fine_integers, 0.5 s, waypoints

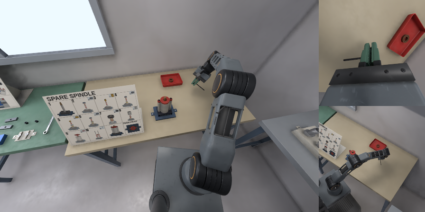R 601 -20 125, -8 42 -90, 49 81 33, 4. Base. Head 5 54. Camera 13 173 633, 58 5 -81, 9 -100 0
60113,-1958,12461,-7093,-28127,-5907,435,0,0,0,900,9459

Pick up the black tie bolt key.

50280,5214,20434,-2039,-25494,-13307,0,0,3,-1,893,9455
